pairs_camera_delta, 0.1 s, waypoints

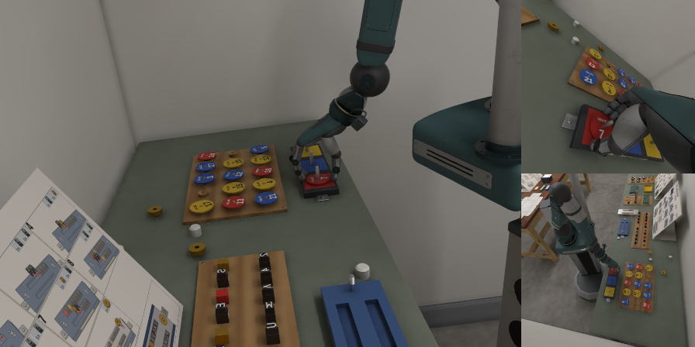R 123 1 1082, 11 90 42, -94 -4 34, 53, tips 14 12 124, 22 80 125, 3 80 125. Base. Camera 508, -11 -90 -42

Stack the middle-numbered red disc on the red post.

position x=-15 y=-24 z=-16 rotation rx=+0.2 ry=+0.3 rz=-0.1 grip=-1 thumb thumb_x=+0 thumb_y=+1 thumb_z=+0 index index_x=+0 index_y=+0 index_z=+0 middle middle_x=+0 middle_y=+0 middle_z=+0
